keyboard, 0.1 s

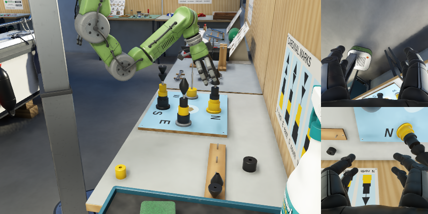R 198 364 1142, 42 91 -6, 16 -1 99, 84, tips 19 -50 147, 18 50 146, -18 50 147, -18 -49 146. L -434 342 1812, 0 100 0, 81 0 59, 126, tips 18 74 147, 18 -74 147, -18 -74 147, -18 74 147. Base. Camera 598, -1 40 92, 100 1 0

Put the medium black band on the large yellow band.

R> d6 f9 s21 e2 x1
